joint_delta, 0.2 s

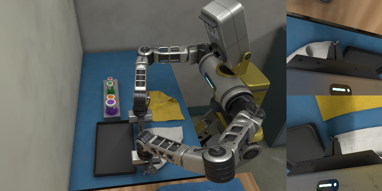R joints 86 19 -96 96 -94 80 -8, 417 -13 794, 0 5 -100, -100 8 0, 3. L joints 106 45 -123 104 -81 65 -40, 435 203 794, -1 -5 -100, 100 -7 -1, 2. Torso joints 308. Base. Camera 555 768 1724, -14 -74 -66, -98 19 0

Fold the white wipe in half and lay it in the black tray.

R499499499496497498498503 L497499500497498497499498 B500500500
